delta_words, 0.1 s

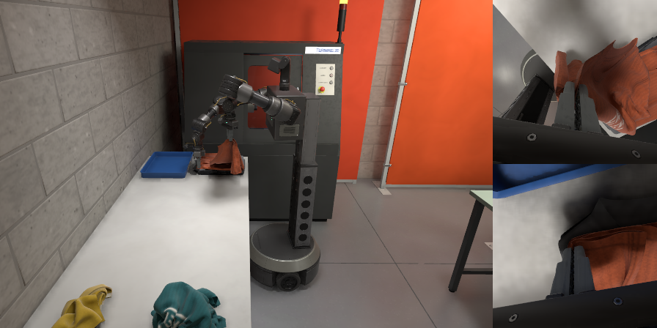R -310 876 2039, 1 100 -1, 0 1 100, 2. L -93 635 1898, 0 100 0, -64 0 77, 4. Base. Camera 934, 0 39 92, 100 -1 0

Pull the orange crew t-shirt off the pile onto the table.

R up 6 away 1 tipaway 0 close 2 L right 0 tipaway 0 close 4 B500500500
